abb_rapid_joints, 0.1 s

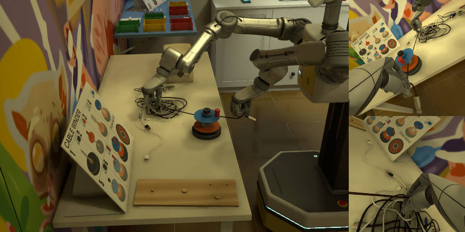R joints 101 20 -101 63 88 -40 42, 813 92 35, 0 0 -100, 87 50 0, 0, tips 19 47 122, 20 56 124, 7 48 68, -11 47 60. L joints 128 87 -125 139 -114 58 -91, 457 270 76, 1 -1 -100, -99 -10 -1, 0, tips 19 -49 123, 19 -61 124, 7 -49 68, -11 -46 60. Torso joints 480. Base. Camera 708 1553 838, 1 -86 -50, -100 1 -3
T_ROB_R: MoveAbsJ [100.7,19.9,-101.2,62.8,88.4,-39.6,41.9], vmax, fine, tool0;
T_ROB_R: g_MoveTo 0.0;
T_ROB_R: Set_thumb [19.1,46.9,122.2];
T_ROB_R: Set_index [19.6,55.9,124.0];
T_ROB_R: Set_middle [6.9,48.3,68.0];
T_ROB_R: Set_ring [-11.1,47.0,60.0];
T_ROB_L: MoveAbsJ [128.0,86.8,-124.5,138.6,-114.5,58.1,-91.4], vmax, fine, tool0;
T_ROB_L: g_MoveTo 0.0;
T_ROB_L: Set_thumb [19.2,-48.6,123.2];
T_ROB_L: Set_index [18.9,-61.2,124.2];
T_ROB_L: Set_middle [6.9,-48.5,67.7];
T_ROB_L: Set_ring [-10.9,-46.2,60.2];
Set_torso [480.0];
Set_base [0.0,0.0,0.0];

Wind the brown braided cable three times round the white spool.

T_ROB_R: MoveAbsJ [100.7,20.0,-101.0,62.6,88.6,-39.8,41.7], vmax, fine, tool0;
T_ROB_R: Set_thumb [22.8,73.8,106.9];
T_ROB_R: Set_index [25.3,30.2,105.4];
T_ROB_R: Set_ring [-11.0,47.1,60.0];
T_ROB_L: MoveAbsJ [127.3,97.2,-124.6,138.8,-113.2,58.6,-102.4], vmax, fine, tool0;
T_ROB_L: g_MoveTo 0.2;
T_ROB_L: Set_thumb [23.1,-75.9,106.0];
T_ROB_L: Set_index [24.8,-35.8,106.2];
T_ROB_L: Set_middle [6.9,-48.1,68.1];
T_ROB_L: Set_ring [-10.8,-45.5,60.8];
Set_torso [478.7];
